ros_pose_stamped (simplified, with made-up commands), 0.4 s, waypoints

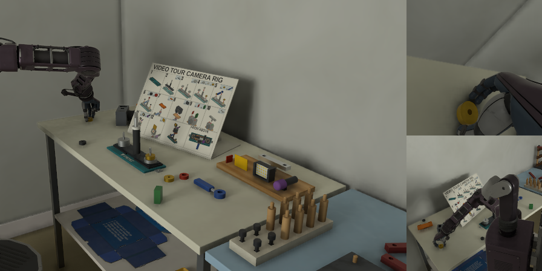R 549 -178 15, 0 0 -100, 96 27 0, 42, tips 12 12 105, 20 67 105, 5 67 105, -8 34 55, -18 33 50. Base. Camera -1014 -1351 636, 87 35 -34, 38 -92 3
pose: {position: {x: 0.5493, y: -0.1780, z: 0.0155}, orientation: {x: 0.604, y: 0.797, z: -0.002, w: 0.000}}
gripper: {position: 0.0423}
thumb: {thumb_x: 0.0125, thumb_y: 0.0125, thumb_z: 0.1046}
index: {index_x: 0.0199, index_y: 0.0674, index_z: 0.1054}
middle: {middle_x: 0.0055, middle_y: 0.0674, middle_z: 0.1050}
ring: {ring_x: -0.0084, ring_y: 0.0340, ring_z: 0.0553}
little: {little_x: -0.0182, little_y: 0.0326, little_z: 0.0500}
base: {forward: 0.0000, left: 0.0000, turn_left: 0.000}

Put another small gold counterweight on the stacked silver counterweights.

pose: {position: {x: 0.5492, y: -0.1789, z: 0.0137}, orientation: {x: 0.605, y: 0.796, z: -0.002, w: 0.001}}
gripper: {position: 0.0322}
thumb: {thumb_x: 0.0125, thumb_y: 0.0179, thumb_z: 0.1046}
index: {index_x: 0.0201, index_y: 0.0615, index_z: 0.1054}
middle: {middle_x: 0.0052, middle_y: 0.0617, middle_z: 0.1050}
ring: {ring_x: -0.0085, ring_y: 0.0341, ring_z: 0.0549}
little: {little_x: -0.0180, little_y: 0.0326, little_z: 0.0500}
base: {forward: 0.0000, left: -0.0001, turn_left: 0.000}
